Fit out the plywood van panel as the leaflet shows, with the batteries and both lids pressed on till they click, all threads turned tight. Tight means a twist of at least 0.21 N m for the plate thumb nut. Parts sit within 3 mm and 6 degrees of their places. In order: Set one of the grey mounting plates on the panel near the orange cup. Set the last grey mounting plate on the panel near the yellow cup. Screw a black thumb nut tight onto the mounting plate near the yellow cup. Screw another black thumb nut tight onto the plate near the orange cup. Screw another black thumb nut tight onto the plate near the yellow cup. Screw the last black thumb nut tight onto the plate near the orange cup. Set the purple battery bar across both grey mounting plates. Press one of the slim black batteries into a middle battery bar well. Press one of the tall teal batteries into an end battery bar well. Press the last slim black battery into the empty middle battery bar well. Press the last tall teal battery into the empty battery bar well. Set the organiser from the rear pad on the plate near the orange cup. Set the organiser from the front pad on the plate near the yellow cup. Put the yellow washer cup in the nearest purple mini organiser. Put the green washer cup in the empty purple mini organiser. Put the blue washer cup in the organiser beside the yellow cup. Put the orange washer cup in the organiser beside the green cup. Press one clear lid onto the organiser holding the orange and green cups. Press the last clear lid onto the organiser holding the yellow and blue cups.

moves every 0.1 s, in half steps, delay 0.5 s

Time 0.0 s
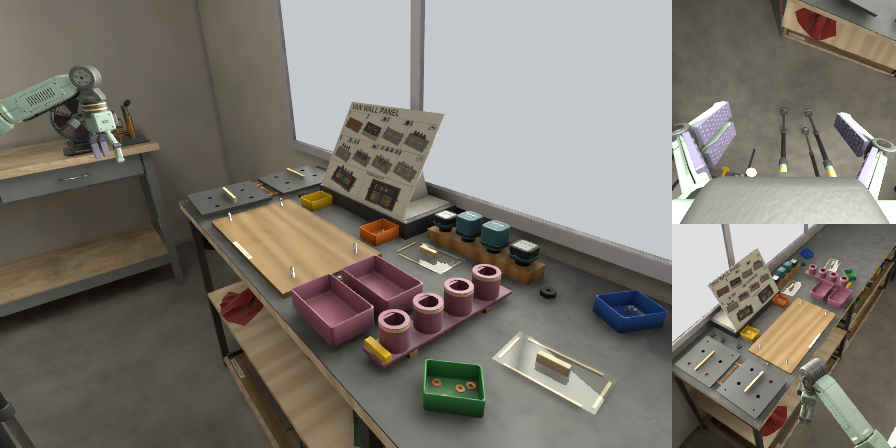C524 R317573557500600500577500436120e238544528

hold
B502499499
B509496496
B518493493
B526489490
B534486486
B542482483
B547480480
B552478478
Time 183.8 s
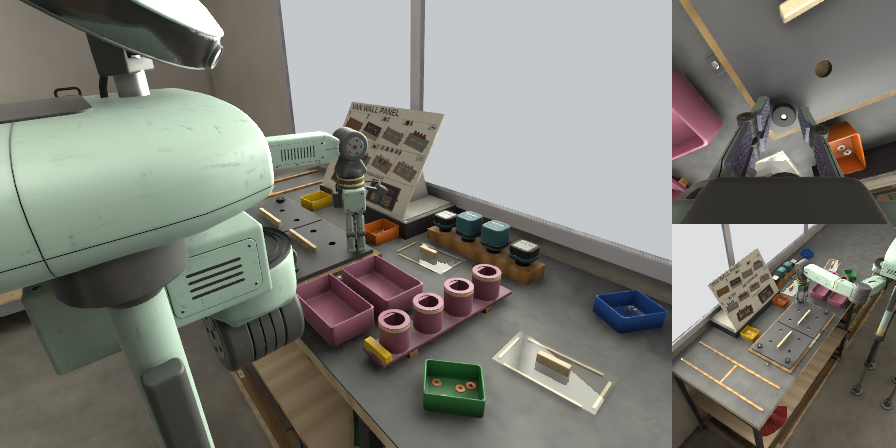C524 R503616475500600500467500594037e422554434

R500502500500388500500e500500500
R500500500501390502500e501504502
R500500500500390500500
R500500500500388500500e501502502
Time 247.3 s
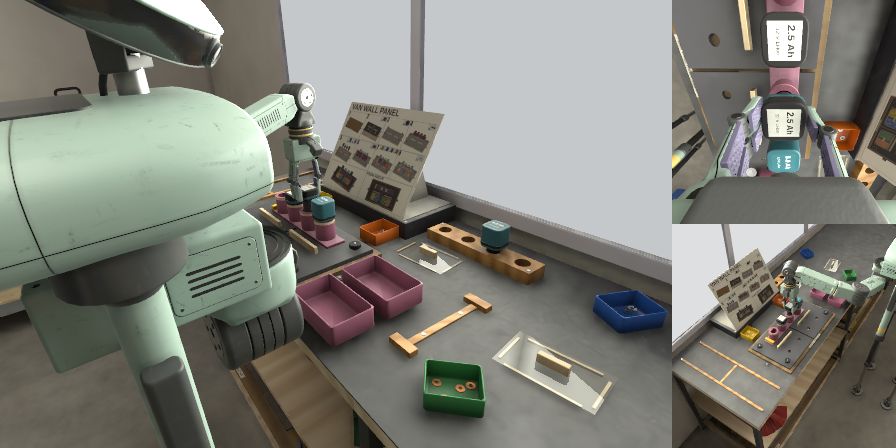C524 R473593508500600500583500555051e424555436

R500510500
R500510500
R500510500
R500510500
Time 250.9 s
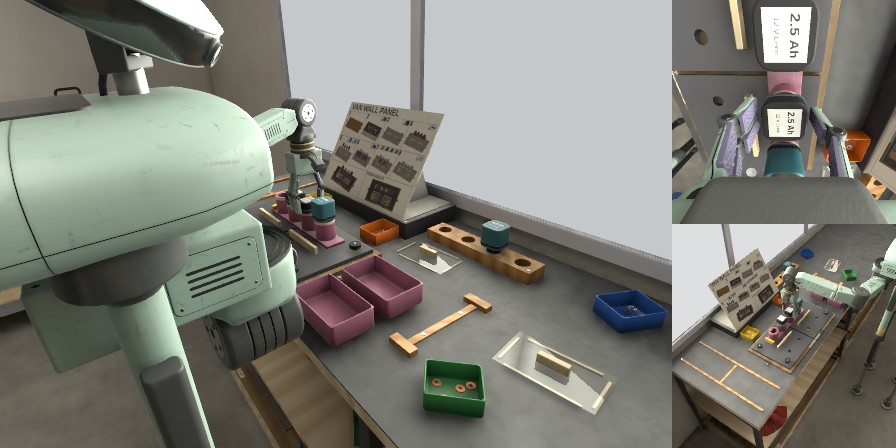C524 R473599507500600500583500555066e422558436

R618488450
R623498447
R623506447
R620510449
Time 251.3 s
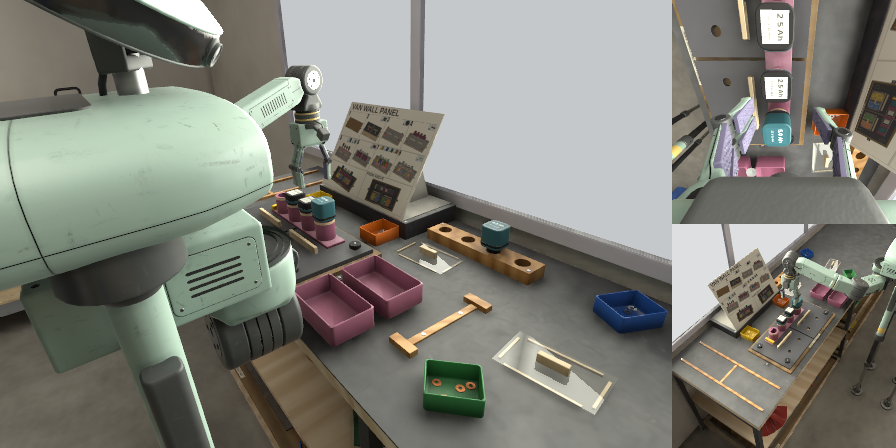C524 R484579503500600500583500555074e431548436

R620514449
R618518450
R618520450
R620524449
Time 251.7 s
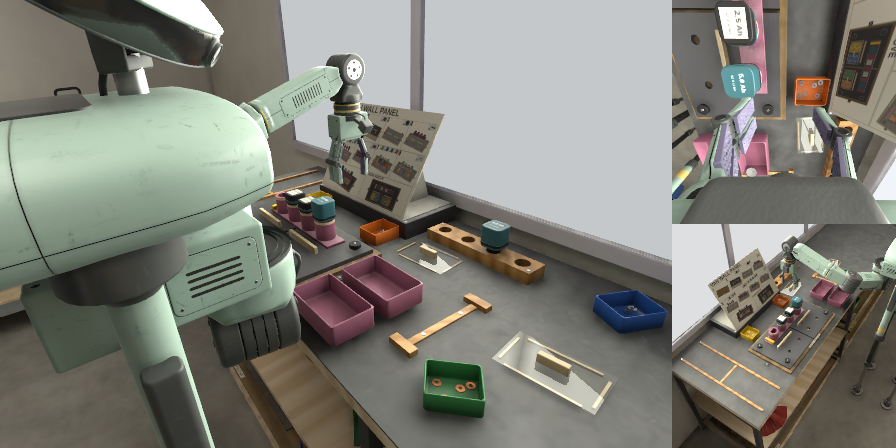C524 R510578492499600500583500555074e443546440

R620526449
R618526450
R616524450
R612524452
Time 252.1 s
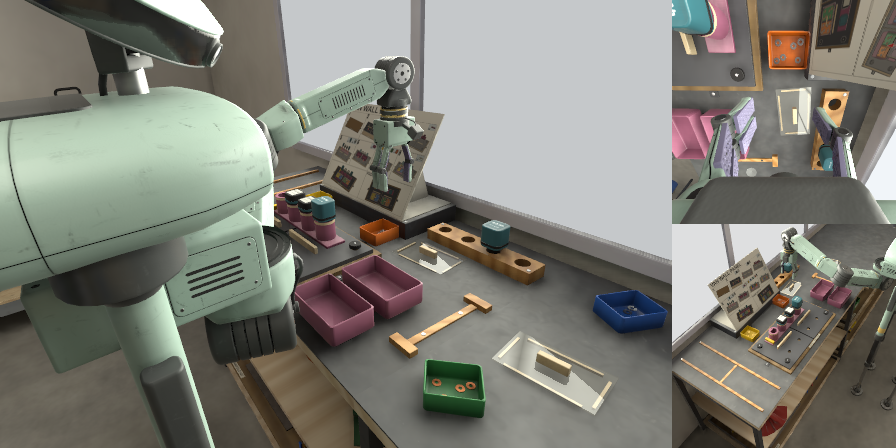C524 R536581481499600500583501555074e459546443

R603522456
R590520461
R568516471
R548512480
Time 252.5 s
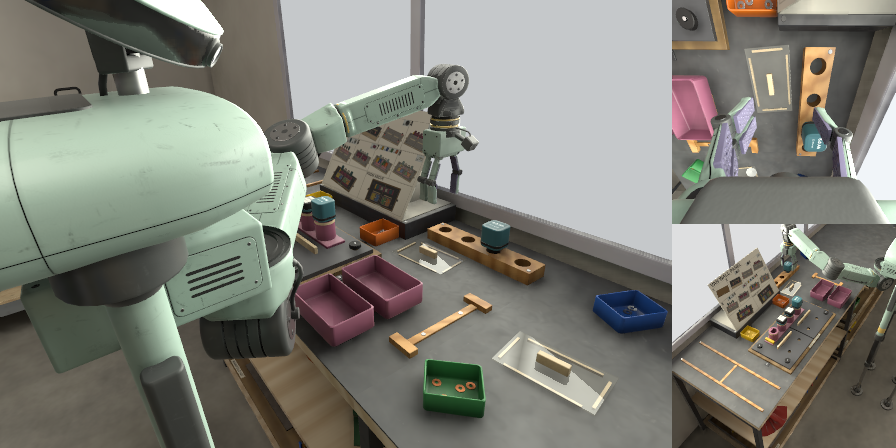C524 R562587471499600500583501555074e480548443

R526506489
hold
hold
hold
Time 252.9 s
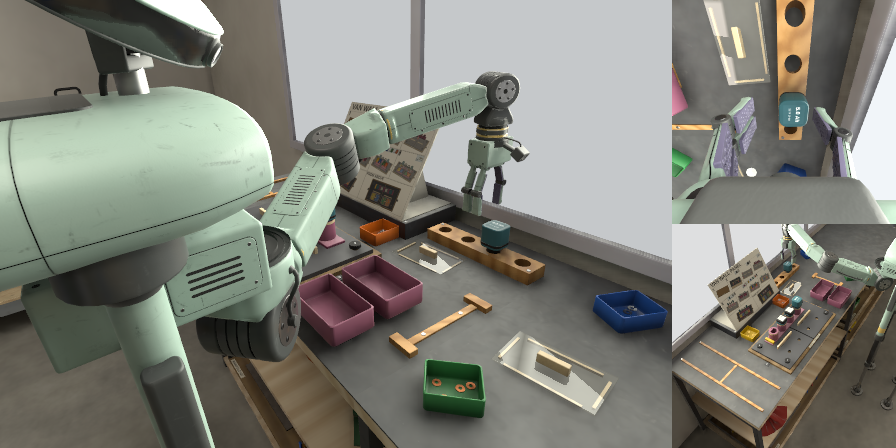C524 R582591462499600500583501555074e498551439

R501522502
R501546502499498498500
R501556502
R500552500
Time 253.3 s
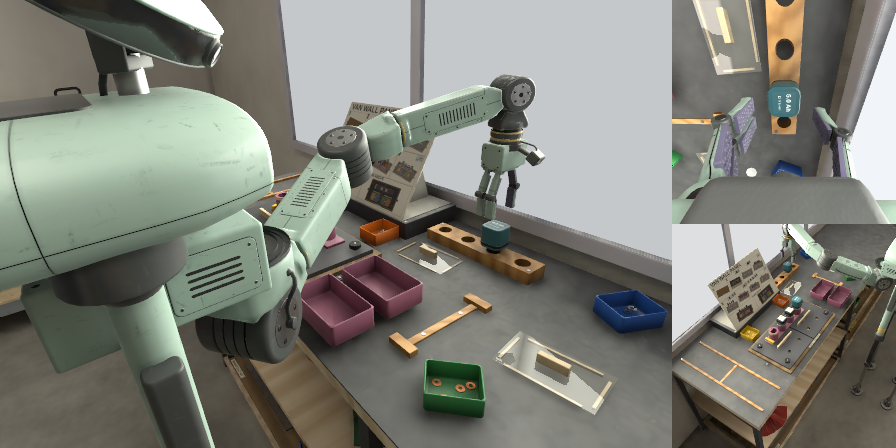C524 R585592461499600500583500555074e501551438

R500546500
R498538501
R500522500
hold
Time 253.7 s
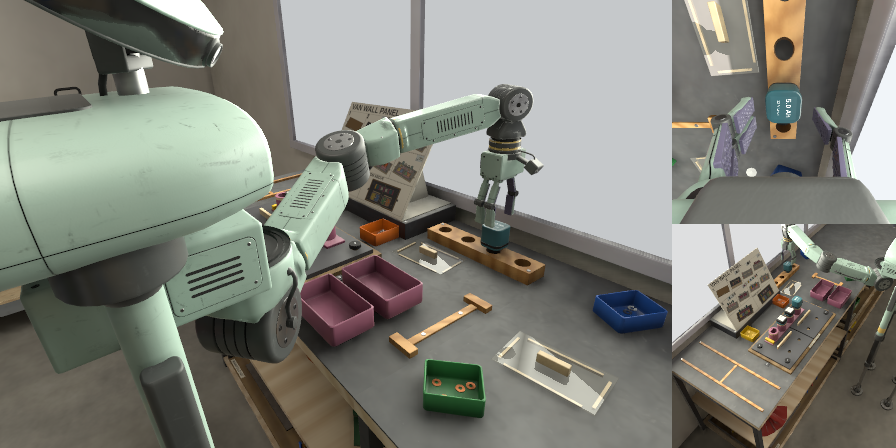C524 R585600461500600500583500556074e499555440

hold
R500498500500500500468
hold
R500500500
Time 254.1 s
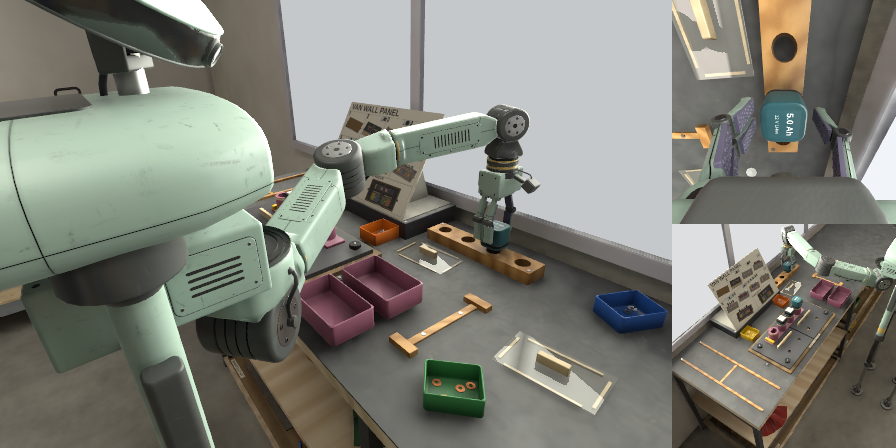C524 R585608461500600500583500556074e498559442

hold
hold
hold
hold
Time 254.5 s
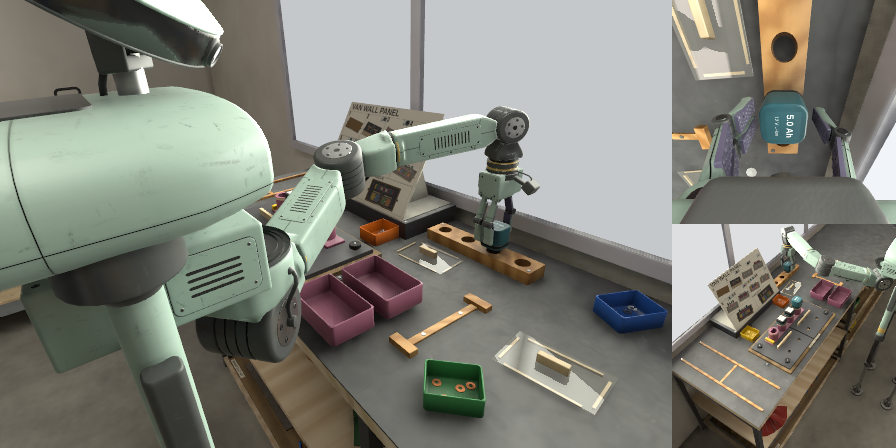C524 R585608461500600500583500556067e498559442

hold
hold
hold
hold
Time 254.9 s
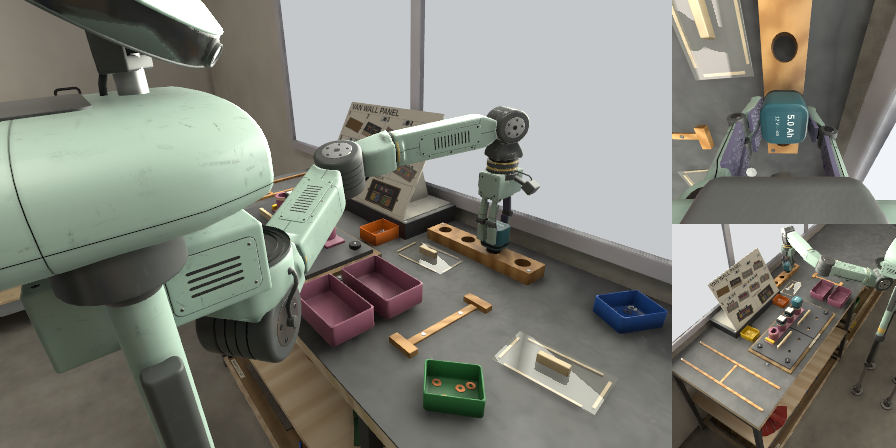C524 R585608461500600500583500556052e498559442

hold
R500474500
R497446499
R488420492
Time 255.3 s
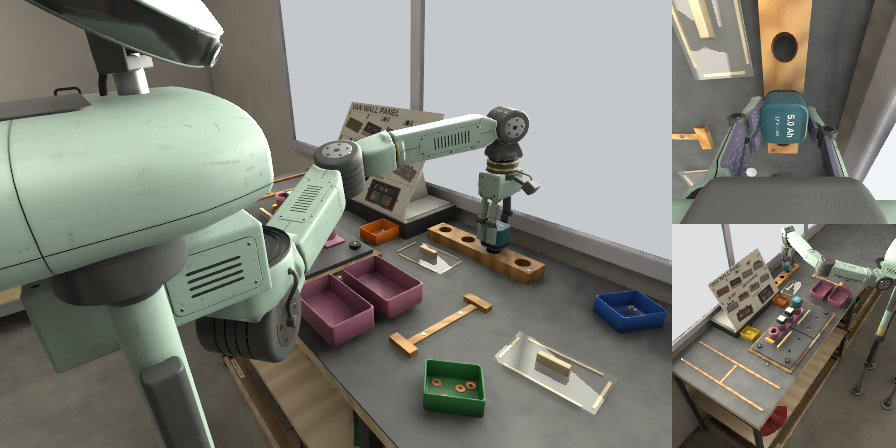C524 R585608461500600500583500556052e498559442

R472416481
R450430469
R434454458
R434478458e426474510
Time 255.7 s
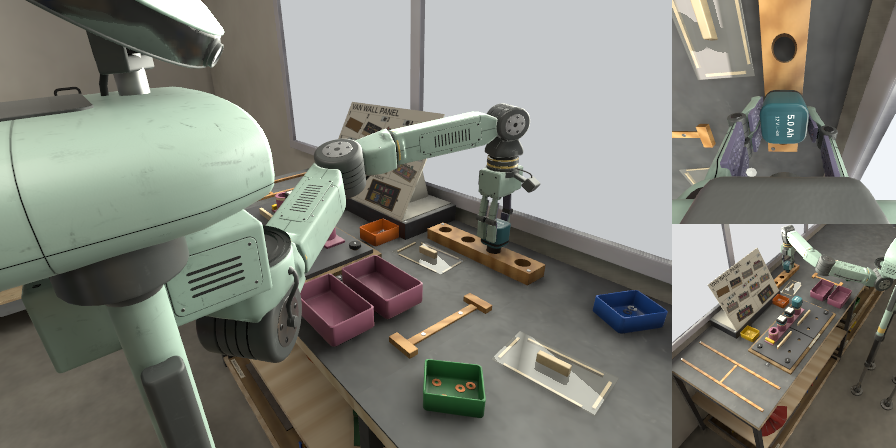C524 R585601461500600500583500556051e498556441

R440496461
R452504468
R466506477
R482504488
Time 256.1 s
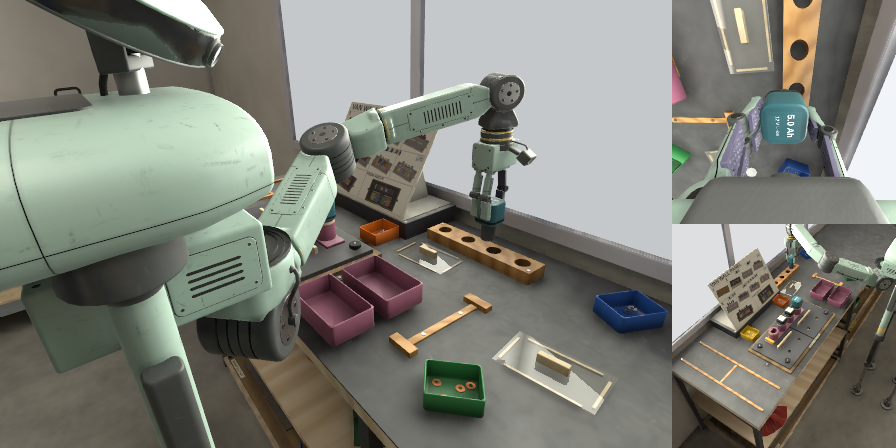C524 R576589455501600501583499556051e488548441

hold
hold
hold
hold
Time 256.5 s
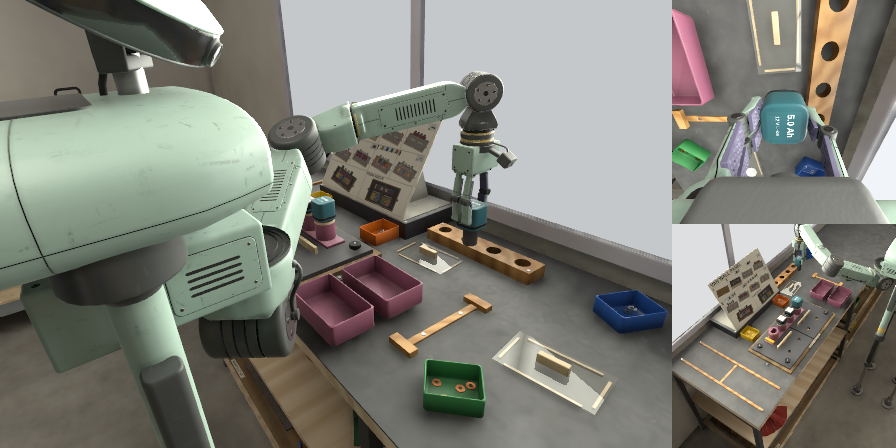C524 R565589448500600500583499556051e476546442

B499503500
B498507500
B497513500
B496518500
B495523500
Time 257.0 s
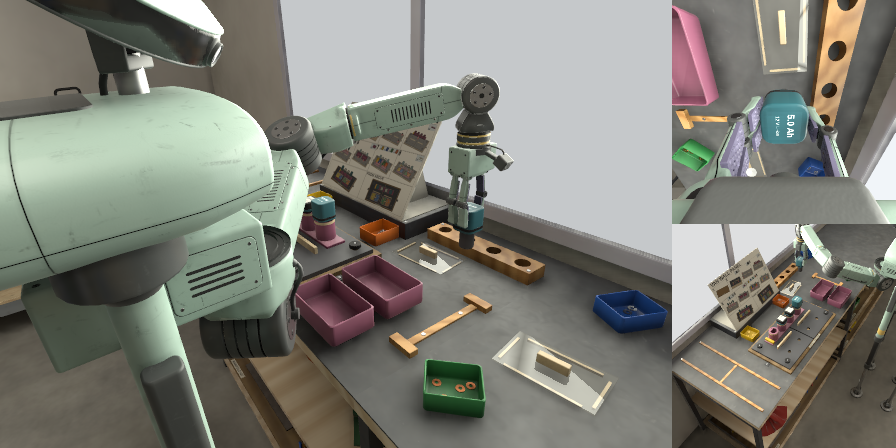C524 R564589447500600500583500556051e476546443

B494526500
B494530500
B493534500
B492537500
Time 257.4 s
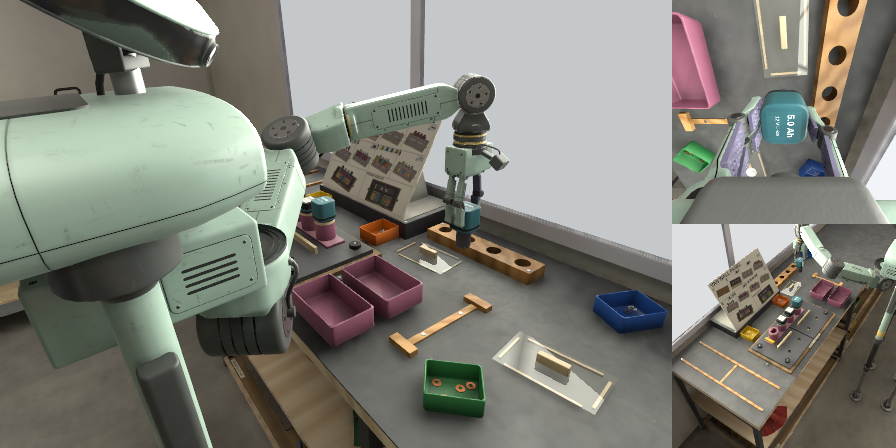C524 R562589450500600500583500556051e472546446

B491539500
R499496498 B491540500
B490542500
B490542501
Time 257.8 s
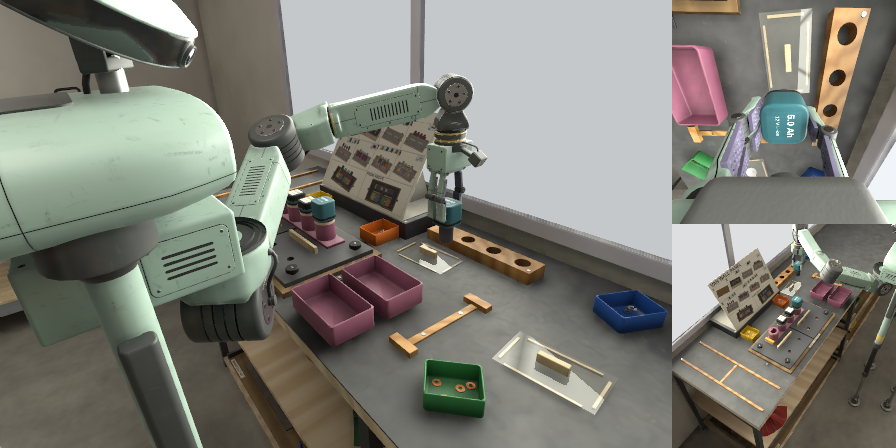C524 R551589460500600500583500556051e463546455

B491542501
B491541500
B491539500
B491538500
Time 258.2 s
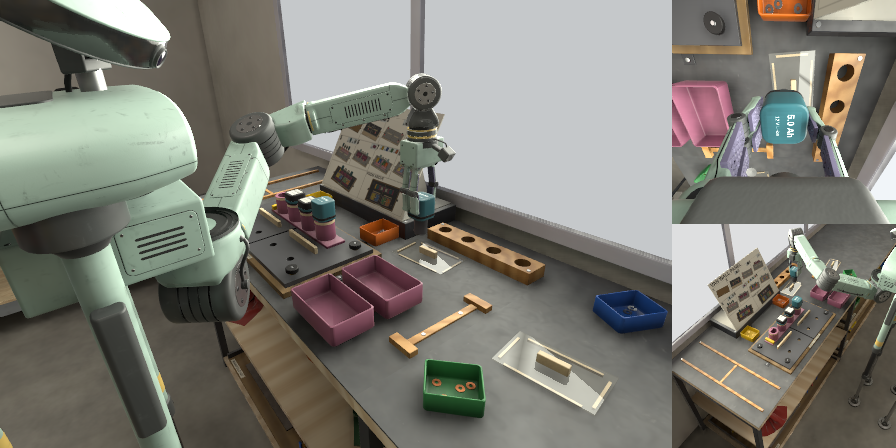C524 R540589471500600500583500556051e449546468

B492535500
B493533500
B494528500
B494525500
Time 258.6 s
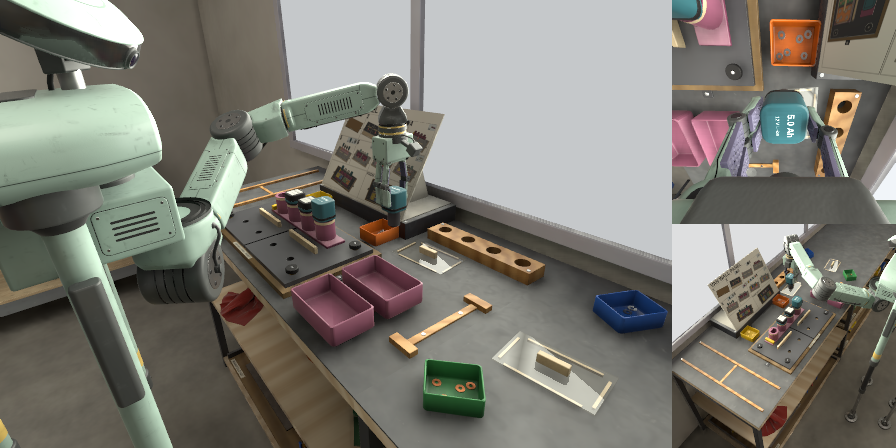C524 R526589484500600500583500556051e435546481

B495520500
B497516500
B498510500
B499505500
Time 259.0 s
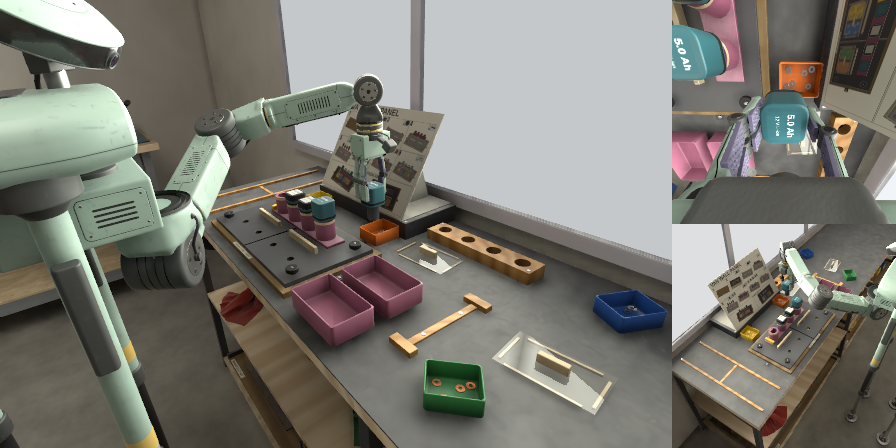C524 R514589495500600500583500556051e425546491

hold
hold
hold
hold
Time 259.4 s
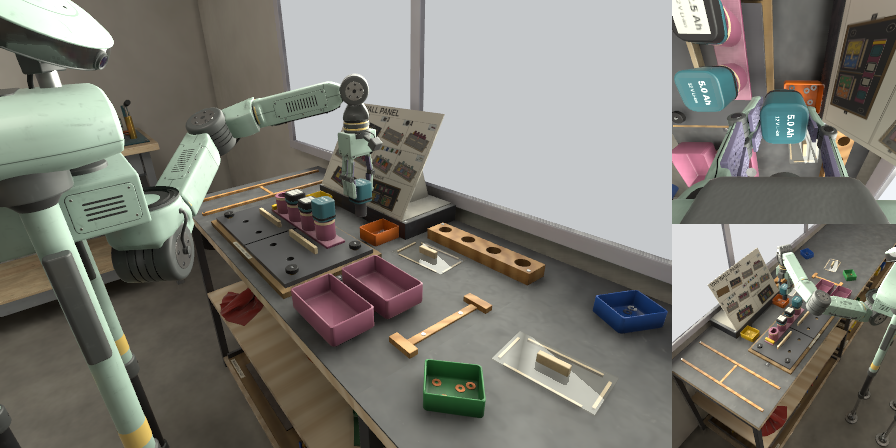C524 R508589501500600500583500556051e419546496

R494494502
R477476517
R454456535
R431442551
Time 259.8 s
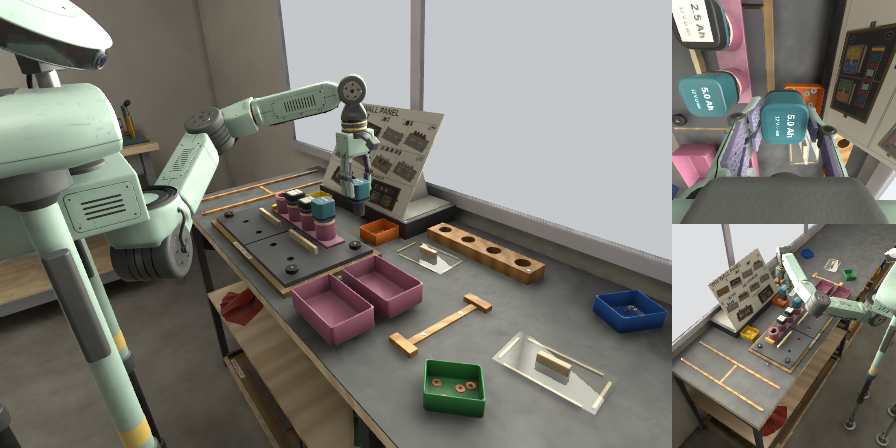C524 R508589501500600500583500556051e419546496

R415440560
R407444568
R405456569501502502500
R402474572
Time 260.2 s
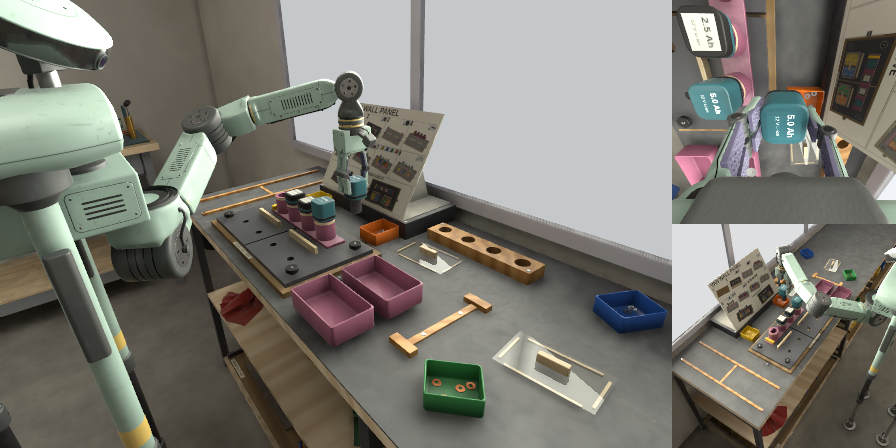C524 R503585505500600500583500556051e415544496

R401490573
R401500573
R404506571
R420522558
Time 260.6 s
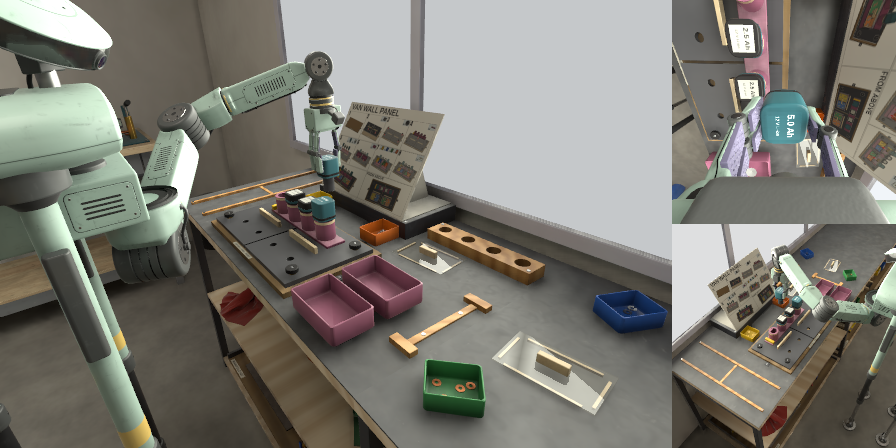C524 R480573521500600500583500555051e401542494

R438540544
R462546527500502500500
R480540515
R493522505
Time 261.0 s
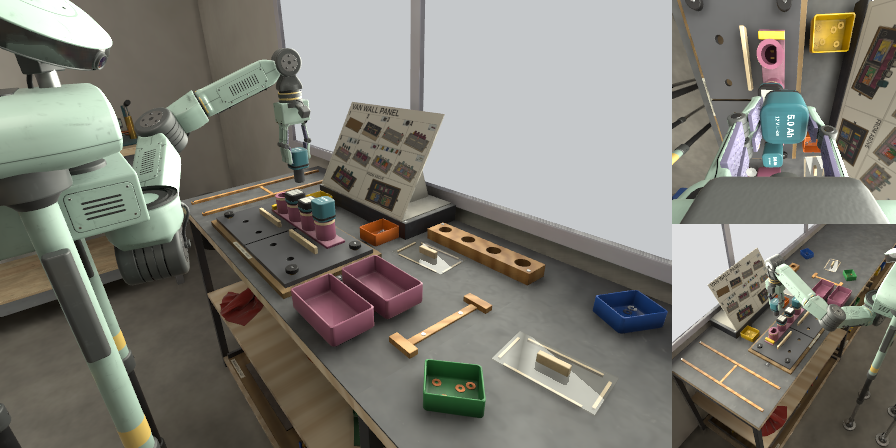C524 R461573534500600500583500555051e388545493

hold
R500498500
hold
hold
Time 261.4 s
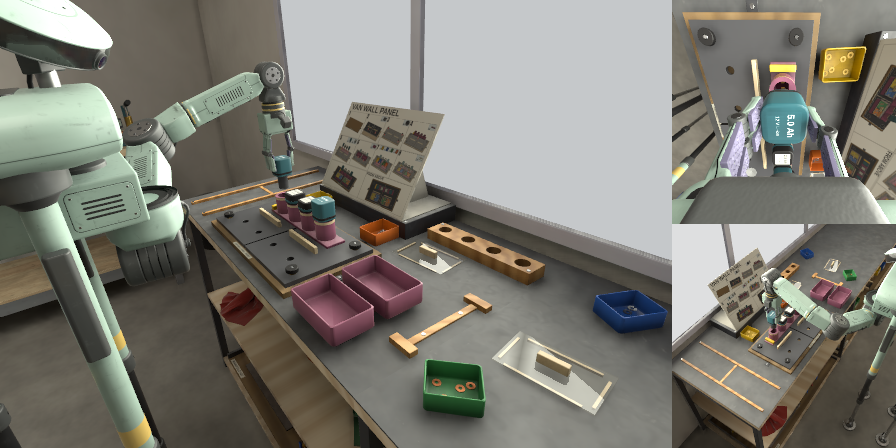C524 R452582541500600500584500555051e380551494

R499502498
R499506498
R499508498
R499508498
R500508500
R500508500
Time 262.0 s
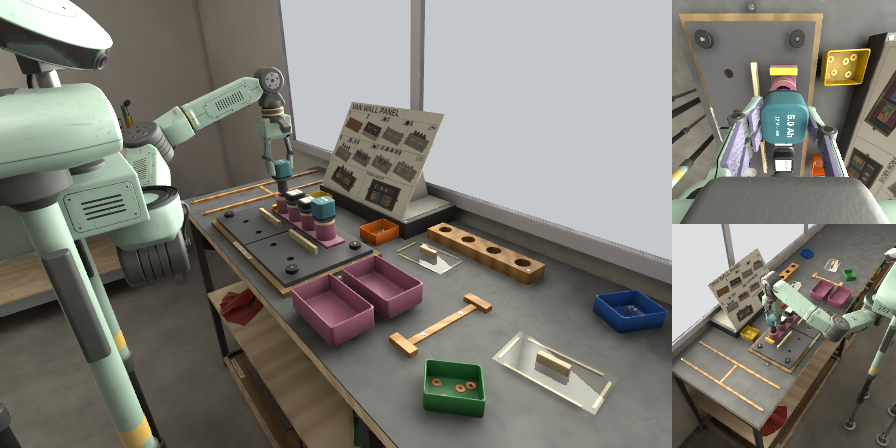C524 R451584541500600500584500555051e380551494

R500508500
R499508498
R499508498
R500508500
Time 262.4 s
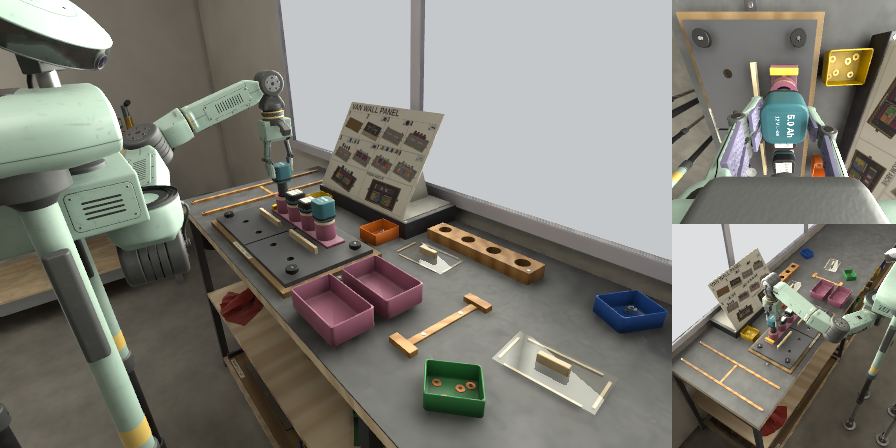C524 R451586541500600500584500555051e379552494

R500508500
R500508500
R500508500
R500508500
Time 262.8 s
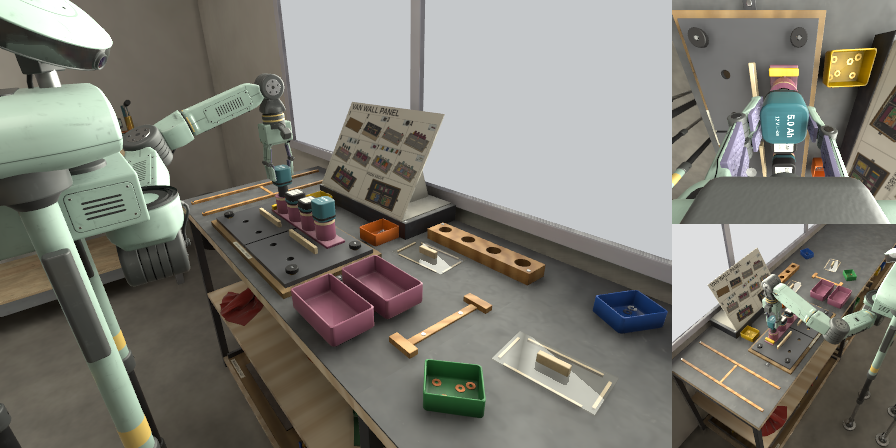C524 R451588541500600500584500555051e378554494

R500510500
R500510500
R500508500
R499508498
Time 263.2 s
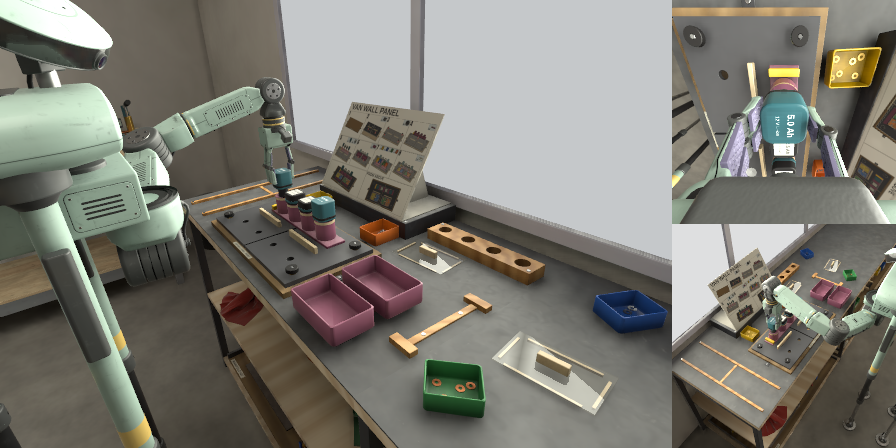C524 R451591541500600500584500555051e378555494

R499508498
R500508500
R500508500
R500508500
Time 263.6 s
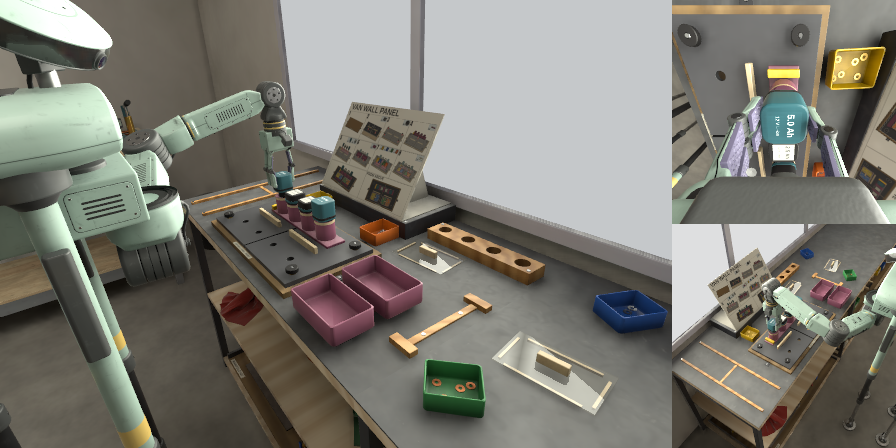C524 R451593541500600500584500555051e377556495

R500508500
R500510500
R500514500
R500520500
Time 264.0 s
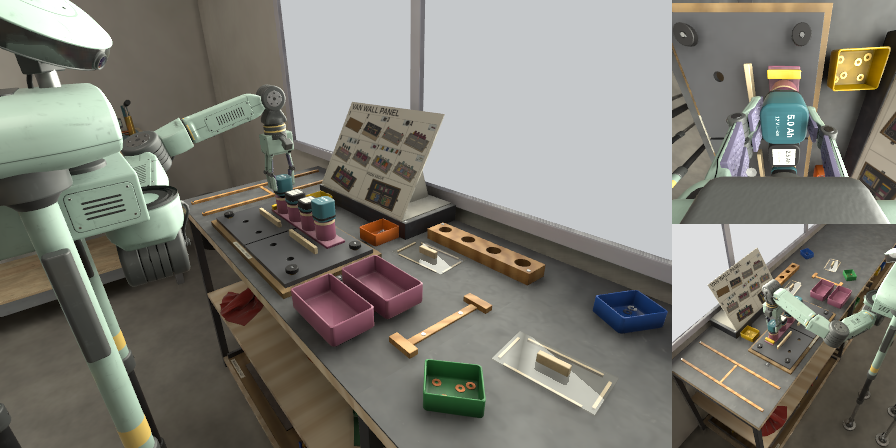C524 R451595541500600500584500555051e377557495

R500524500
R500528500
R500534500
R501500502500500500500
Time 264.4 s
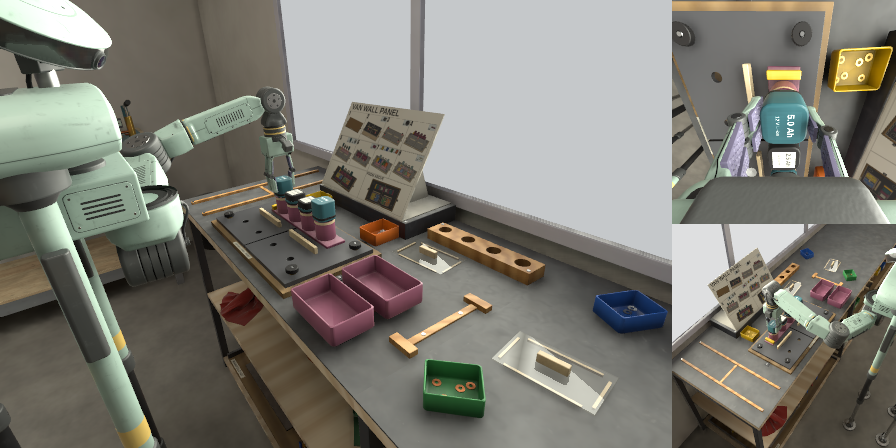C524 R451596541501600500584499555051e376558495

R502498499498500501500
hold
R500500500500500500500
hold
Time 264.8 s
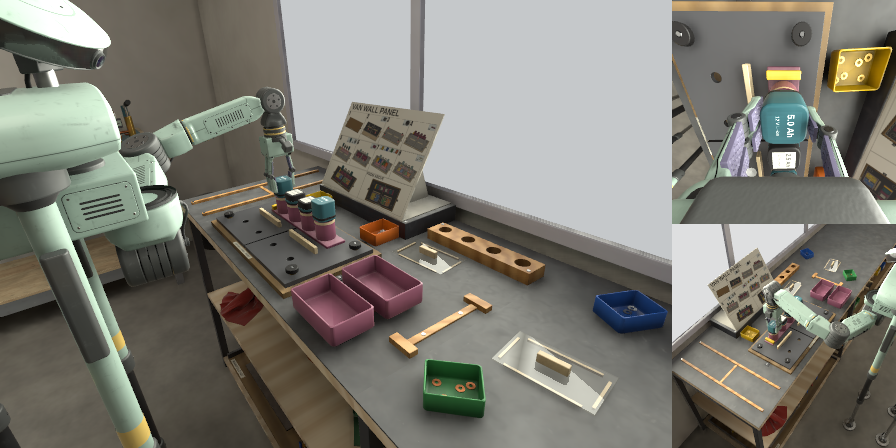C524 R451597541501600501584499555052e376558495

hold
R502502499498500501514
hold
hold
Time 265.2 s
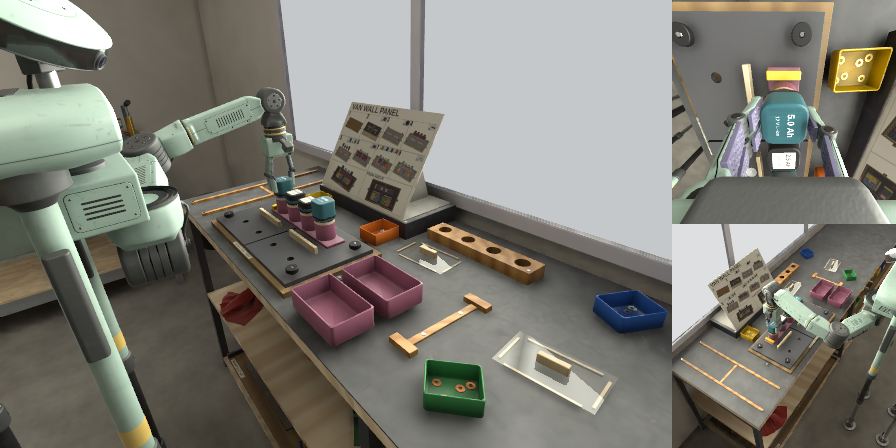C524 R451597541501600501584499555051e376558495

hold
hold
hold
hold
hold
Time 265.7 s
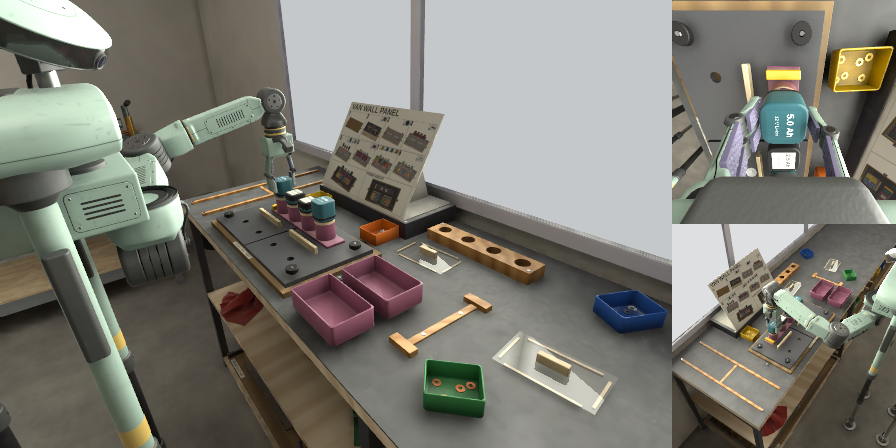C524 R452597541501600500584499555062e377558495

R500466500
R500434496500500500540
R513416475500500500540
R525420452501500502540
R542442421501500502540
R555476400500500500535
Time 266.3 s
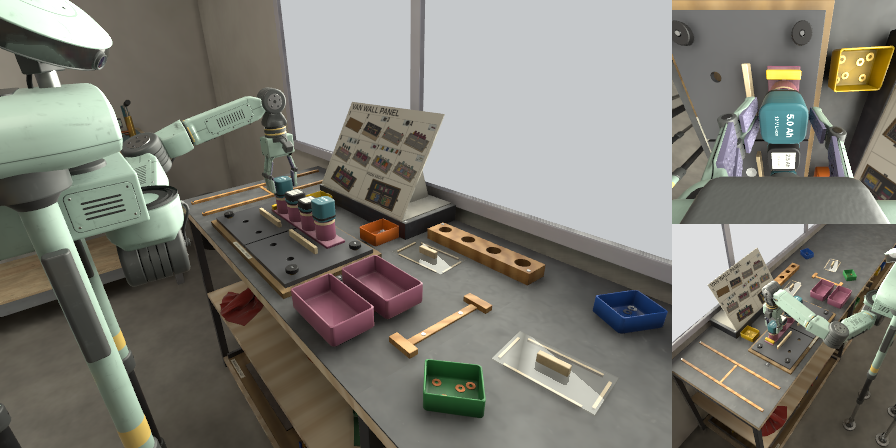C524 R451594541500600500584500555066e377557495

R561494389
R559500390
R561500389
R562500386
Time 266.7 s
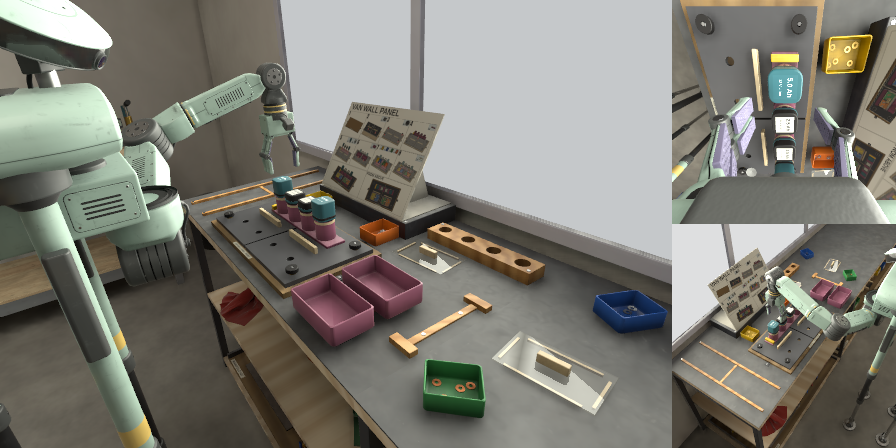C524 R459578528500600501584500555090e381548493

R561502389e542472497
R559504390e551476498
R561512389e566504513
R561524389e574510514
